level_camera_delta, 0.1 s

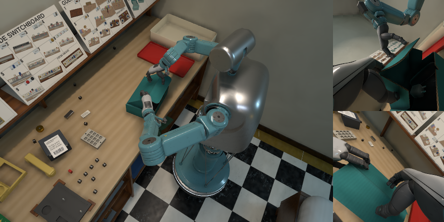R 24 1018 936, 16 98 -6, -91 17 37, 65, tips 15 6 124, 21 87 126, 4 87 125. L -44 1066 829, -27 71 64, 14 69 -71, 51, tips 14 -14 124, 21 -82 126, 4 -78 125. Base. Camera 2017, 7 81 58, 100 -8 0

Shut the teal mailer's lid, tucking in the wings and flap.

R504517499501501503499t499500500i500501500m500500500 L486487487500501501499t501500500i500503500m500500499 B500500500
